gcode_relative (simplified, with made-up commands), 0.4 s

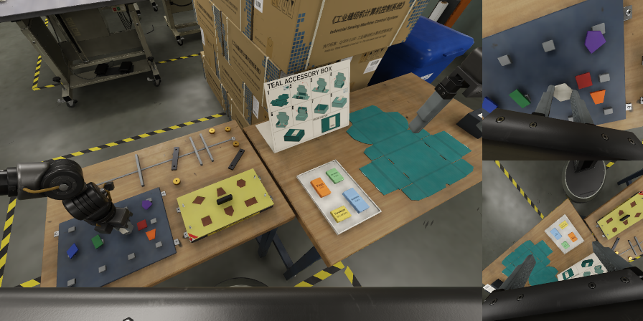R 383 -362 485, 0 0 -100, 0 100 0, 110. L 353 392 39, 0 0 -100, -9 -100 0, 32. Base. Head 0 54. Camera 122 1 743, 58 0 -81, 0 -100 0

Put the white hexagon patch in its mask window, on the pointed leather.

T2 G91 G1 X39.2 Y-86.9 Z13.9 A0.0 B0.0 C0.0 S27.7
